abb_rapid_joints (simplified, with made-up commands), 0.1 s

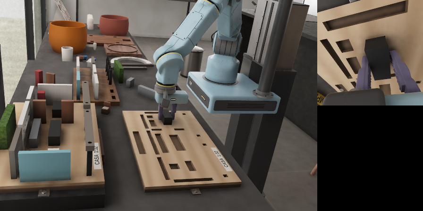R joints -63 48 -24 98 17 46 101, 432 389 34, 0 0 -100, -100 0 0, 31. Torso joints 498. Base. Camera 715 1365 508, -24 -89 -40, -97 22 11
MoveAbsJ [-62.5,48.2,-24.4,98.4,16.7,46.1,100.8], v10, fine, tool0;
g_MoveTo 31.5;
Set_torso [498.0];
Set_base [0.0,0.0,0.0];

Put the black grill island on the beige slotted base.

MoveAbsJ [-62.5,48.1,-24.4,98.4,16.6,46.2,100.8], v10, fine, tool0;
g_MoveTo 38.2;
